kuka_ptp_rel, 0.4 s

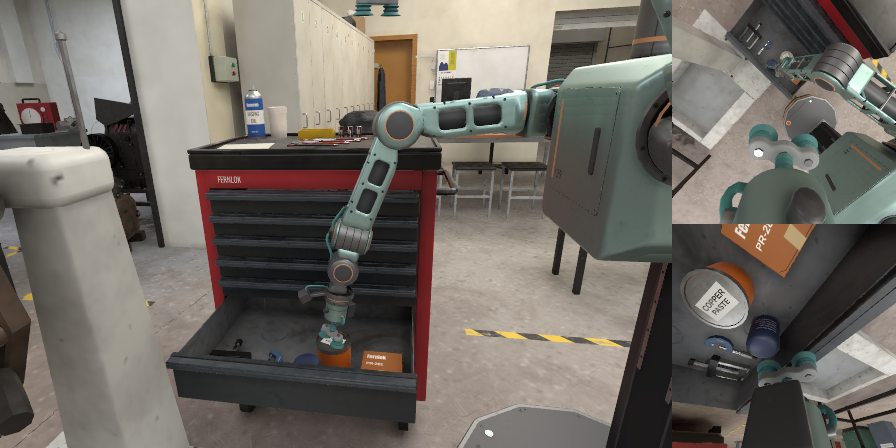R joints 92 -9 8 76 3 -6 142, 570 -112 163, 17 9 -98, -72 69 -6, 40. L joints 160 -9 51 67 74 -82 96, 452 -14 846, 5 -10 -99, -87 -49 1, 40. Torso joints 545. Camera 401 677 728, 17 -93 -32, -98 -17 -3

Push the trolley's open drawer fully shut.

R: PTP_REL {A1 -3.77, A2 -0.72, A3 16.59, A4 -0.43, A5 14.74, A6 10.38, A7 0.71}
L: PTP_REL {A1 -0.06, A2 0.07, A3 0.09, A4 0.05, A5 0.05, A6 0.11, A7 0.01}
